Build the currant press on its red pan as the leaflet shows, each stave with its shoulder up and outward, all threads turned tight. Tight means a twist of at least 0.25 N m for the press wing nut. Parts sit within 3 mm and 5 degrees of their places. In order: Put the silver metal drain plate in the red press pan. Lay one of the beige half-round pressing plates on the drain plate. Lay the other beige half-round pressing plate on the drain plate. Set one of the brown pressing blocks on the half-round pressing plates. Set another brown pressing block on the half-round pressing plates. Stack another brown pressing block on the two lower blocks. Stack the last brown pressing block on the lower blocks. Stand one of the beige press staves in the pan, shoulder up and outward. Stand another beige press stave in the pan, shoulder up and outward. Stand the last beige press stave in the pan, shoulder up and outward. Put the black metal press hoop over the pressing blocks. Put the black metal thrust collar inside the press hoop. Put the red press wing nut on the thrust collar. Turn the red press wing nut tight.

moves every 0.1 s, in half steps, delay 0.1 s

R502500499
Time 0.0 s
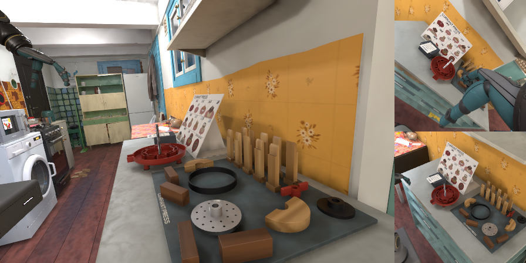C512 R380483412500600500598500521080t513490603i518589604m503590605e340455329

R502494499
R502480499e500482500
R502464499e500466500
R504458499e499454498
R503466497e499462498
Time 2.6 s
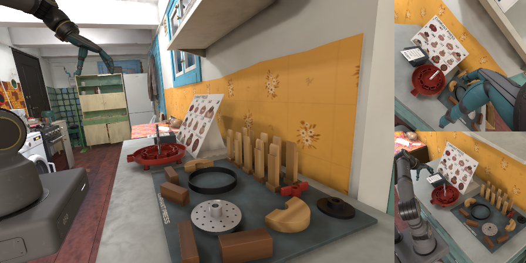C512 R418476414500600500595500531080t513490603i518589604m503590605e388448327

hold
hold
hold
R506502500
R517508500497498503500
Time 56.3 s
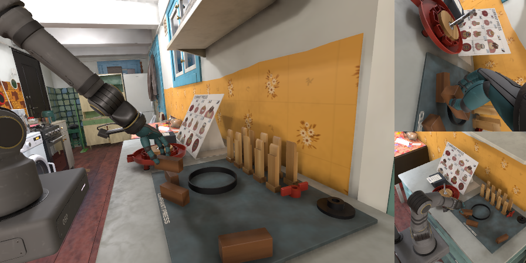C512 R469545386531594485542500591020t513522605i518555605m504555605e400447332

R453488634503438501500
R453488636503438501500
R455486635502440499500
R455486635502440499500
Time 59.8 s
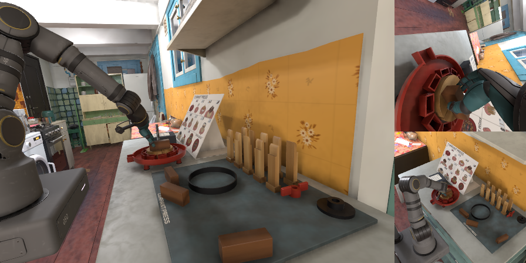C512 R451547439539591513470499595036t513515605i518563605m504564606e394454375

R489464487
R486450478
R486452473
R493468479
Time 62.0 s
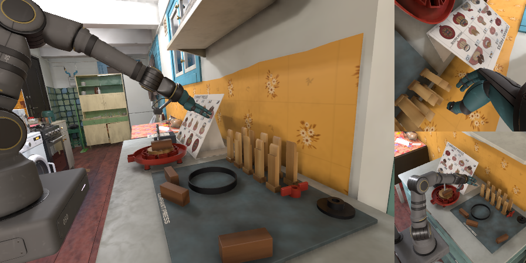C512 R511518412578552467528517594036t513515605i518563605m504564606e406453370

R599488273455578516500e583528495
R561508269460574538500e586530486
R526528278469566556500
R497542297483554572500
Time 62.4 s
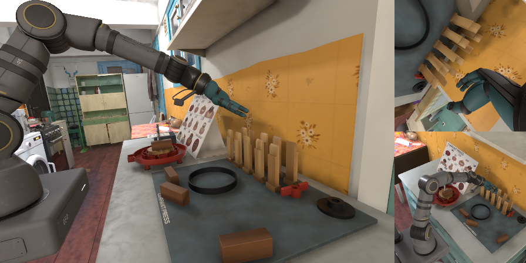C512 R529514375552540425563541566036t513515605i518563605m504564606e419457370

R474552322500542583500
R459552351520528586500
R452546379539514586500
R450534403556500578500
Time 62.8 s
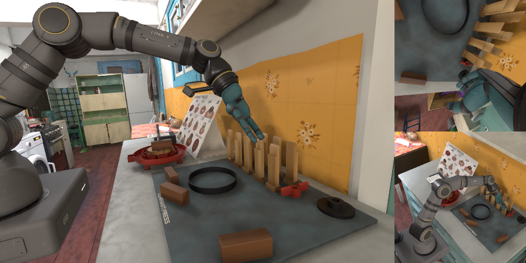C512 R525522343509550414553571547036t513515605i518563605m504564606e434463361

R452518421567486567500
R457502435576478551500e539534407
R463486445579472535500
R469474450580468520500
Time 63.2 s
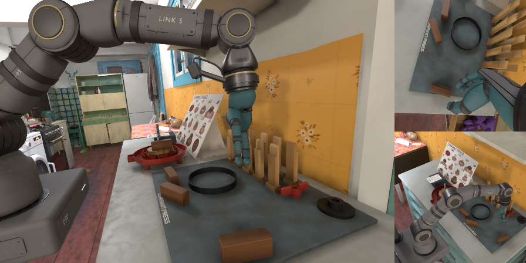C512 R516528329486575436520566573036t513515605i518563605m504564606e443469345

R475464454577466506500
R477458453569468496500
R480456456561472491500
R481458460550476486500
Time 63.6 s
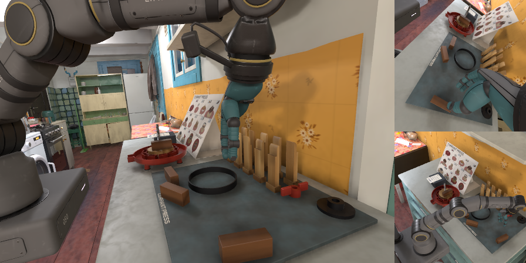C512 R512523322489595472500528596036t513515605i518563605m504564606e445473330

R484464467540480488500
R487472477528486488500
R493484486517490494500
R495492493
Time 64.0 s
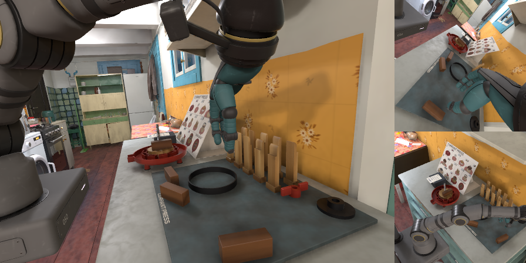C512 R509517317498600497488503599036t513515605i518563605m504564606e444476321

R499498498504498499500
hold
hold
hold
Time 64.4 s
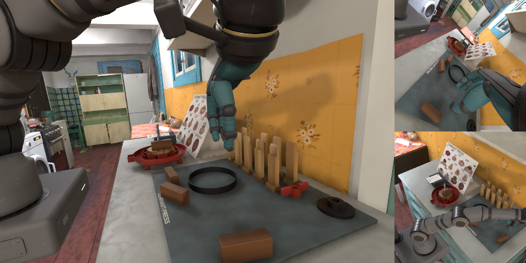C512 R509516316500600501486500599036t513515605i518563605m504564606e444476320

R500514500499500498500i500501500
R500532500500500494500
R498562501500500489500e484474510
R498584501501500485500
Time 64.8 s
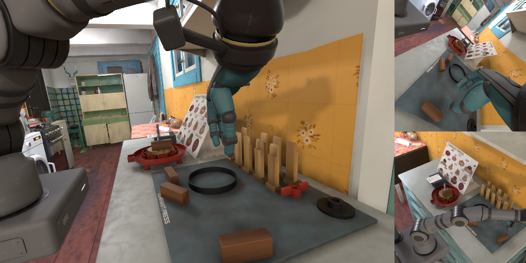C512 R509519316502600500486500599036t513515605i518564605m504564606e443475320

R496606501502500482500
R496616501503500480500
R496616501503500480500
R496606501501500480500
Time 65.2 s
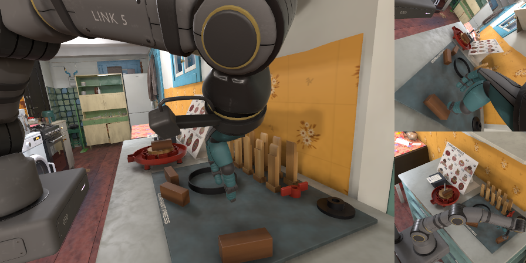C512 R509537316512599502486500599037t513515605i518564605m504564606e441472321

R498582501501500485500
R498558501
R500532500
hold
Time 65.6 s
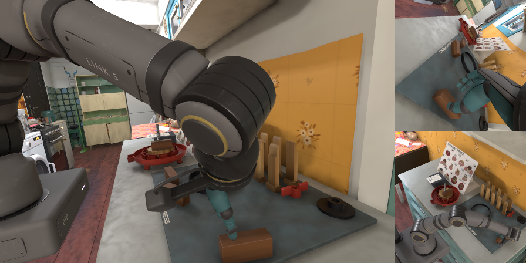C512 R508550316520598503486500599037t513515605i518564605m504564606e440473319

hold
hold
R500516500
R500534500
R500548500
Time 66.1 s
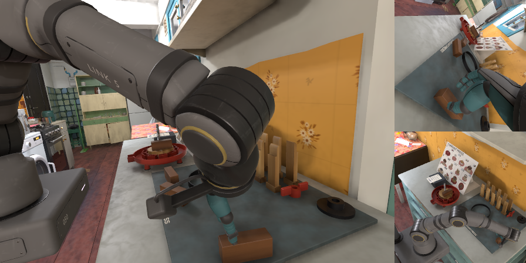C512 R509552316520598503486500599037t513515605i518564605m504564606e441473319

R500546500
R500532500
hold
hold
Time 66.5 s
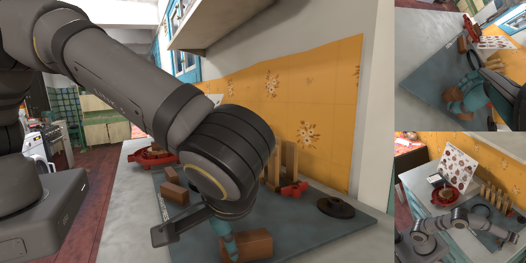C512 R508559316520598503486500599037t513515605i518564605m504564606e443476318

hold
Rt500503500i500497500m500497500
Rt500505500i500495500m500494500
Rt500505500
Rt500505500i500495500m500494500
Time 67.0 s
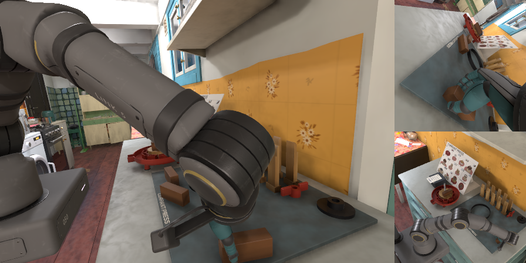C512 R508560316520598503486500599032t513517605i518562605m504562606e443477318

Rt499504500i500495500m500494500
Rt499504500i500495500m500494500
Rt499500500i500495500m500499499
Rt500504499i500498500m500498499
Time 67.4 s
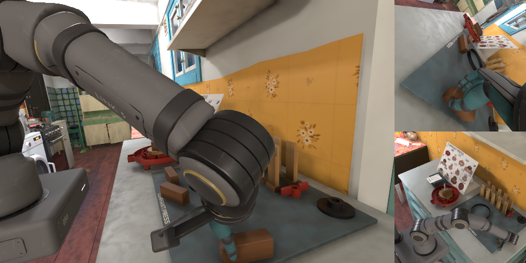C512 R508560316520598503486500599023t513520605i518556605m504556606e443477318

Rt501512497i499495498m500496498
Rt502519495i499492497m500494498
R501496502t502519494i499490496m500493497
R499482504i500489497m500492498
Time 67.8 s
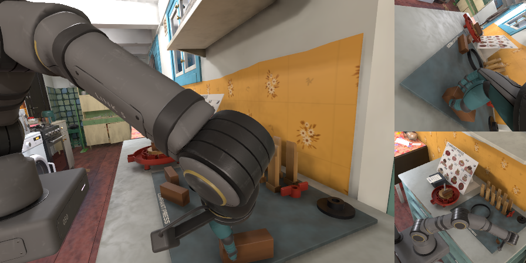C512 R508560316520598503486500599021t513521604i517555605m503556605e443477318

R496464512
R483454540
R465452574502498499500t501517495m501492497
R453456604502496499500
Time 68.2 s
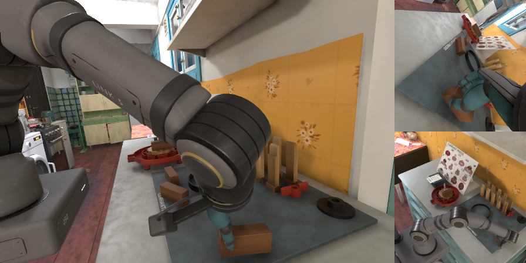C512 R508556318520598503486500599020t513522604i518555605m503555606e441473319

R445458618500494500500
R444460622
R443460625500494500500
R443458625
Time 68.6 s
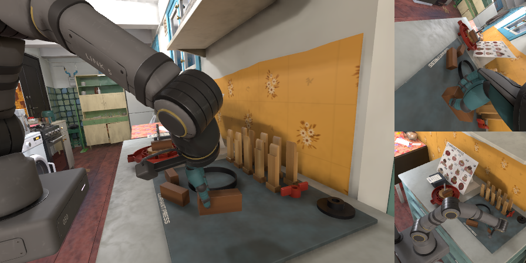C512 R499548337521598503484500599020t513522604i518555605m504555606e432461327

R443458625501494502500
R443458625501496502500
R443460625501494502500
R443460625
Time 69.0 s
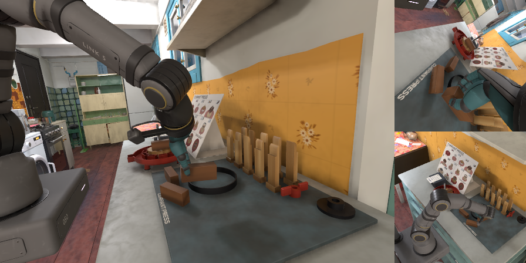C512 R488541360521598504481500598020t513522604i518555605m504555606e420452337

R445460624501494502500
R445460624
R445460624502494499500
R442460623
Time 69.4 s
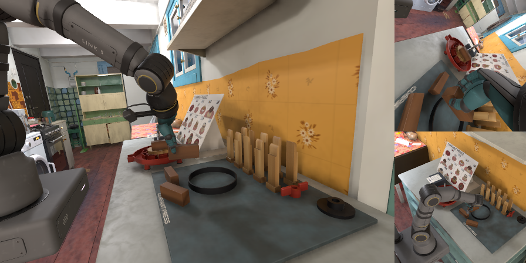C512 R480535379520598504479500598020t513522604i518555605m504555606e413449342

R442460623502494499500
R444458622
R445458624501494502500
R445458624
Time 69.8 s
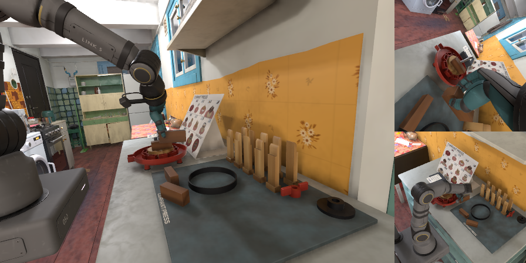C512 R470528400520598505476500597020t513522604i518555605m504555606e406447346

R445460624502494499500
R444460622
R444460622502494499500
R445460624
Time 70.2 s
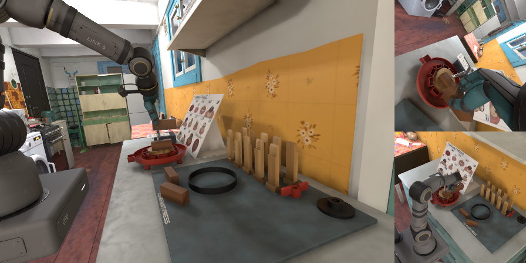C512 R461522421520598505473500596020t513522604i518555605m504555606e404447348

R445468624500496500500
R445488624502496499500
R447514617502496499500
R461558591503496501500
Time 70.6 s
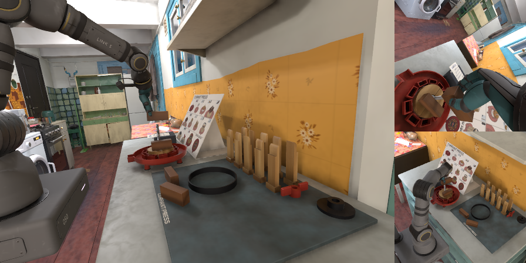C512 R451516442520598505471501596020t513522604i518555605m504555606e409449354

R474596558
R490622525
R498624505
R503600490
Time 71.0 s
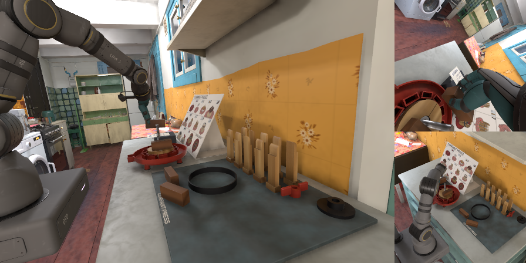C512 R445529455519598506469500595020t513522604i518555605m504555606e418453362

R507570483
R505536483
hold
Rt500517495
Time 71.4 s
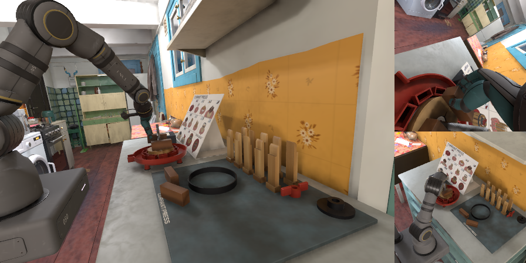C512 R446543454519598507469500595020t513522604i518555605m504555606e424457363

hold
hold
R506508494500496494500
R509516488500492489500
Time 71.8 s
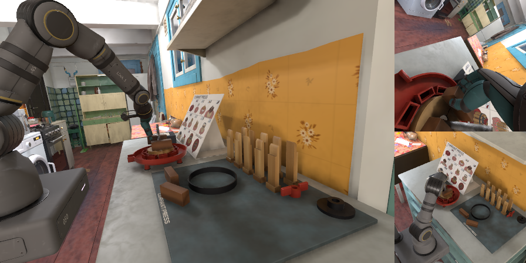C512 R446544453519598507469500595020t513522604i518555605m504555606e424457363

R510522486502492487500
R506520487
R504514492
hold
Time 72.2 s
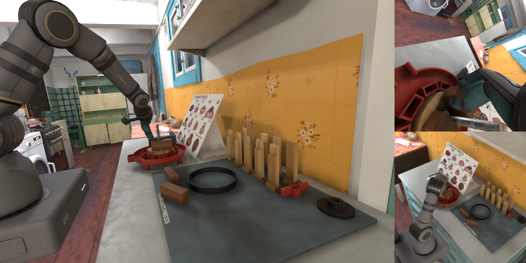C512 R447547452525596508466501594020t513522604i518555605m504555606e425457363

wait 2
Rt500509498i500495498m500496498
Rt500501500i500500501m500499500
Rt500499500i500501500m500501500
Rt500499500i500502500m500502500
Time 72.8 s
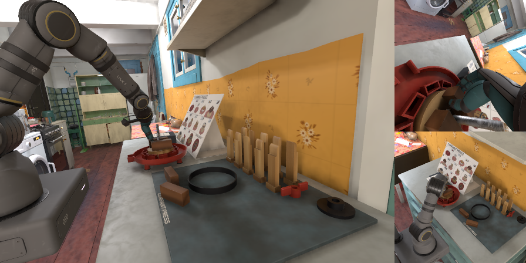C512 R447547451525596508466501594022t513521605i518556606m504556606e425458362

Rt500498500m500502500
Rt500498500i500503500m500503500
Rt500494500i500506500m500507500
Rt500496500
hold
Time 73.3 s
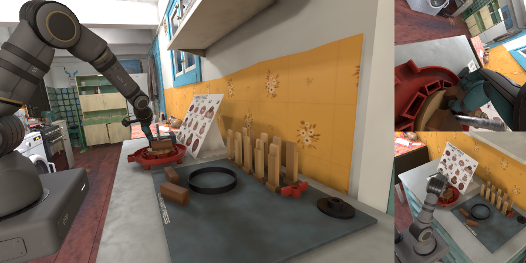C512 R447548451525596508466501594029t513518605i518560605m504560606e425458363

Rm500501499
hold
hold
R501488497
R501472497
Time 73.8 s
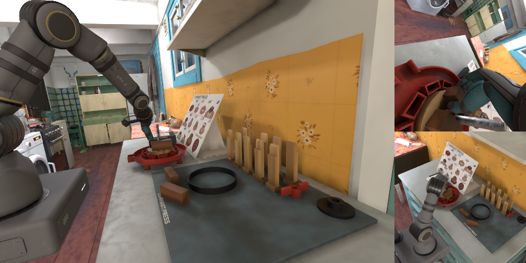C512 R447548451525596508466501594036t513515605i518563605m504564605e425458363

R498460513
R490460544499500503500
R495470570495502517500
R513484578489504536500
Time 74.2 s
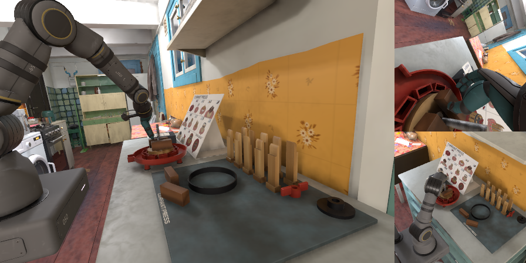C512 R446542455525597508466501594036t513515605i518563605m504564605e423457363

R529504564488506543500
R532526542490504538500
R521536518494502524500
R514530497
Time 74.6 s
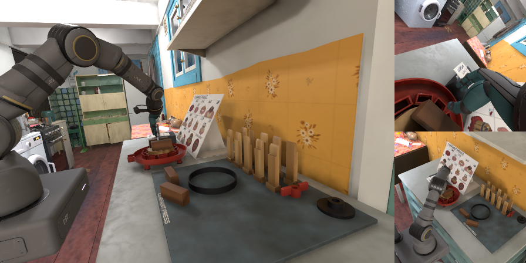C512 R449543465503600501468500595036t513515605i518563605m504564605e429466373

R509516484
R509506478
R508500480
hold
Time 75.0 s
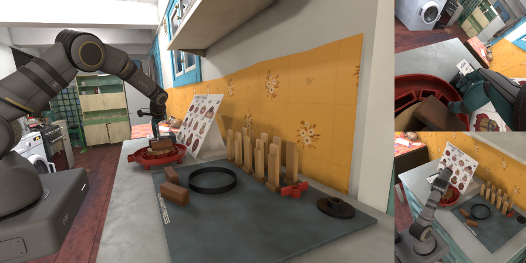C512 R451547463500600500468500595036t513515605i518563605m504564605e432469374

hold
hold
hold
R497484503
R500468511501502502500
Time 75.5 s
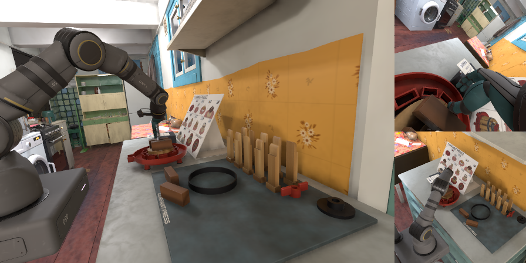C512 R451547463500600500468500595036t513515605i518563605m504564605e432469373

R520452514501510502500
R548448510501520502500
R579456490500538500500
R597470467500552500500
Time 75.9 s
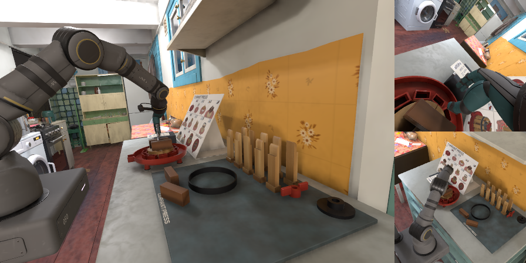C512 R454540465500600500472500596036t513515605i518563605m504564605e431468374

R599484445500564500500
R587494430500568500500
R560508419500570500500
R529518409499568498500
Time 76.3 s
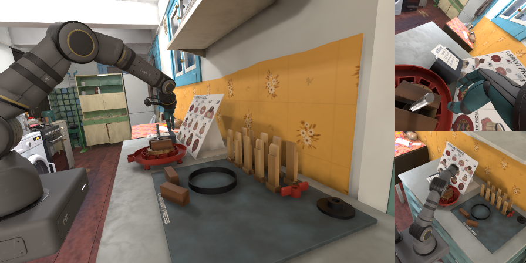C512 R469537458499600500505500600036t513515605i518563605m504564605e430464370

R498534411500558500500
R481542424500544500500
R480546450500526500500
R489540474
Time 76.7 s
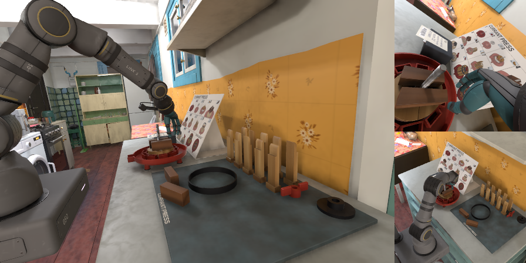C512 R471542442499600501542499591036t513515605i518563605m504564605e421456364

R492526490
R490512495
R488502496
R487498494
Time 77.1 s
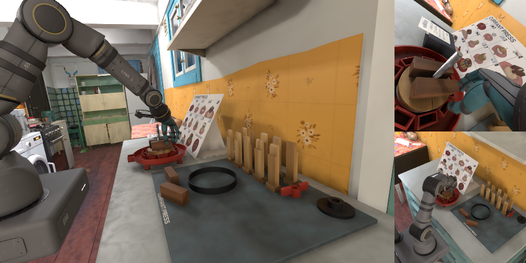C512 R470547440500600501545500589036t513515605i518563605m504564605e421456364

Ri499500500
R497500497
hold
hold
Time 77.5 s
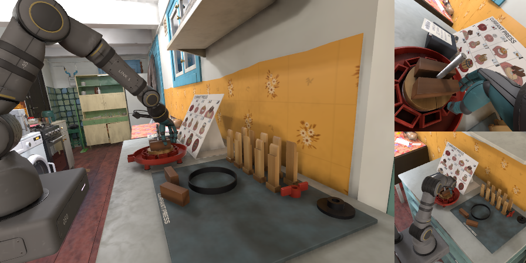C512 R468547440500600501544500590036t513515605i517563605m504564605e420455363

hold
R511492500
R518484504
R525470510500494500500
R525464516500484500500
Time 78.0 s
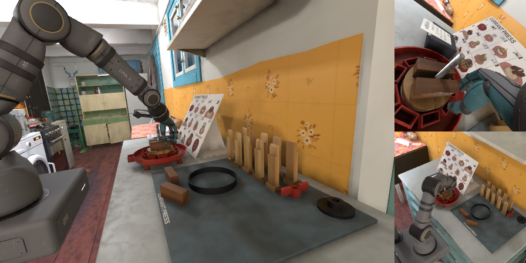C512 R469546440500600500544500590036t513515605i517563605m504564605e420455364

R532484531500466500500e540528511
R540514541500450500500e571552519
R530538536500440500500
R514542521502438499500
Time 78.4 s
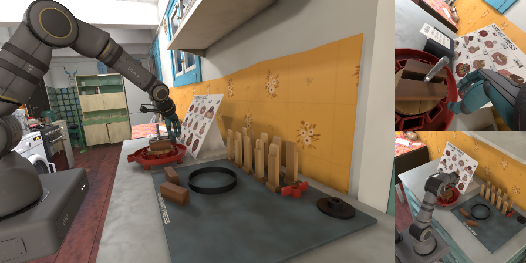C512 R474543445500600500530500595036t513515605i517563605m504564605e426459365

R492538501502448499500
R485534493502460499500
R484528491
R487522494
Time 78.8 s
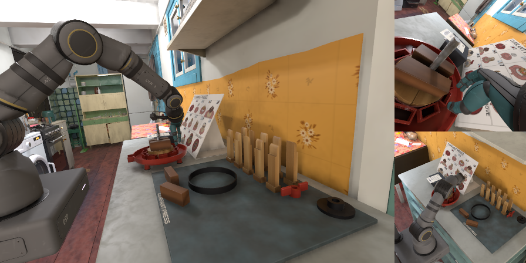C512 R474551447500600500496500600036t513515605i517563605m504564605e437468365

R490514495
R490506495
hold
hold
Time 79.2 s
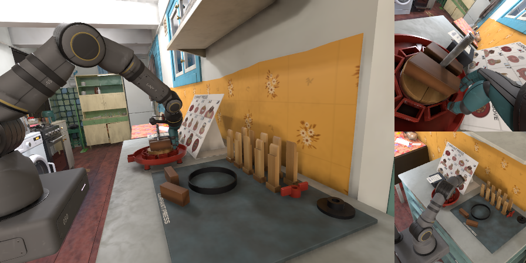C512 R473553446500600500494500600036t513515605i517563605m504564605e437468364

hold
Ri501500500
hold
hold
R497500497
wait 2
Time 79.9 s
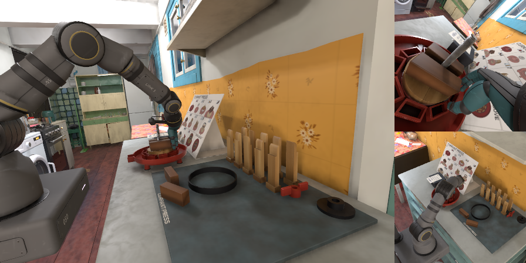C512 R472553446500600500494500600036t513515605i518564605m504564605e437468364

hold
hold
R504488501501498502500
R511474500
R517456494501508497500
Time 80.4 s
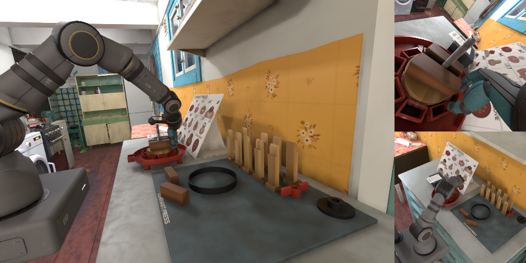C512 R472553446500600500494500600036t513515605i518564605m504564605e437467364

R520448480500524494500
R524456466498542488500
R526468454496556484500
R530482447496564482500
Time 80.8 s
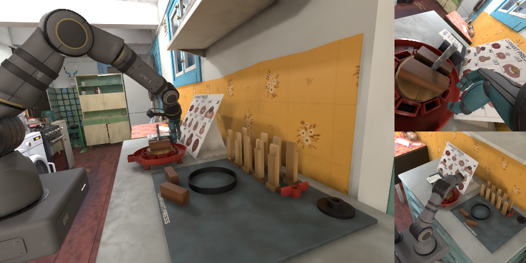C512 R476545443504600499509500600036t513515605i518564605m504564605e433463362

R530486442495568481500
R526490437493568481500
R520492431491568482500
R509498418488568485500
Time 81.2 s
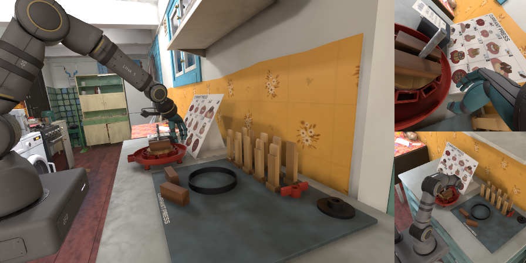C512 R481543433513599493546500589036t513515605i518564605m504564605e420455364

R496506406488568485500
R481514394486564486500e395496540
R469520386486560486500e395504538
R464524383485554488500e400512536
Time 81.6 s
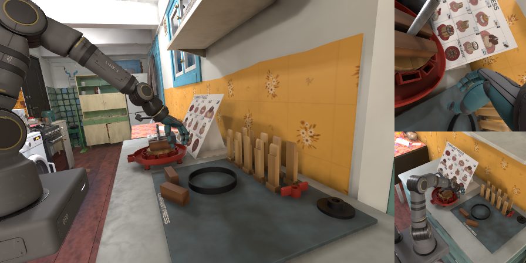C512 R479545417515597481576500565036t513515605i518564605m504564605e404453370

R462526388486550490500e407520538
R471526413489540493500e430524536
R480528439492526495500e455524533
R490522467493514498500e477518525
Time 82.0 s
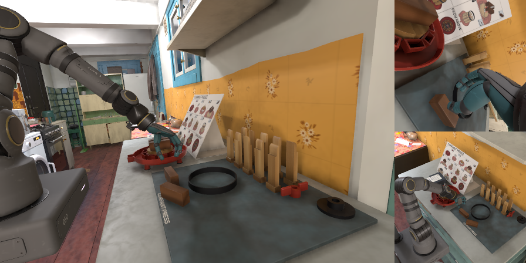C512 R473549399514595472591500542036t513515605i518564605m504564605e389455375

hold
hold
hold
R502500499500500500500
hold
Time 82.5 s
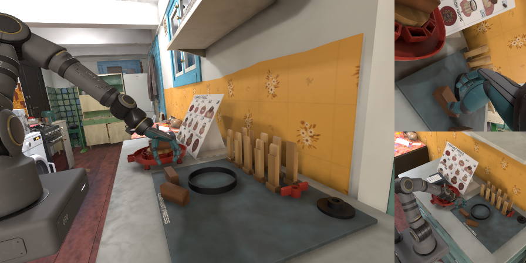C512 R472552397513594469592500538036t513515605i518564605m504564605e386457378

R502516499
R501532497
R503546497
R502548499
R502534499
